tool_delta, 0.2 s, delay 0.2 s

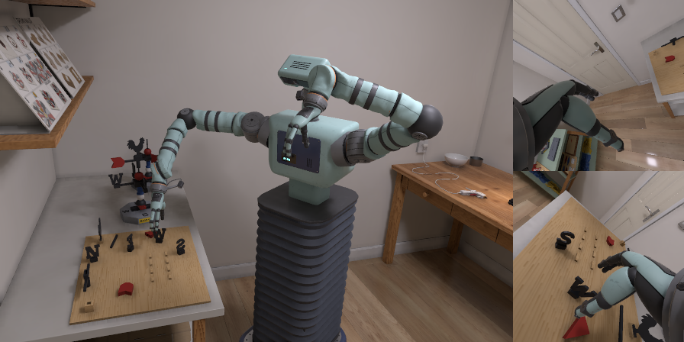R -343 716 1348, 0 100 0, -8 0 -100, 80, tips 13 -6 104, 18 86 105, 4 86 105. L 121 305 1024, 0 100 0, 62 0 78, 81, tips 13 10 103, 18 -89 104, 3 -90 105. Base. Camera 807, 1 34 94, 100 -4 0

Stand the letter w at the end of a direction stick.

R501500516500500500461t500522500i500480501m500480500 L500500500 B500500500
